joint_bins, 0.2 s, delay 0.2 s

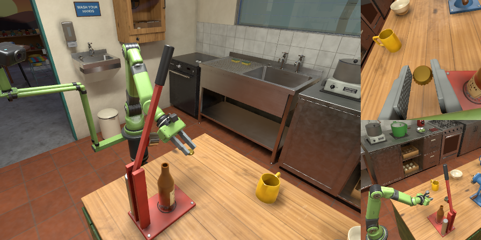R joints 14 12 123 106 29 42, 491 -29 199, 83 19 -53, 22 -97 0, 32. Camera 920 -457 690, -65 56 -51, 65 76 1

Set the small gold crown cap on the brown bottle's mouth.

148 128 118 101 132 151 0
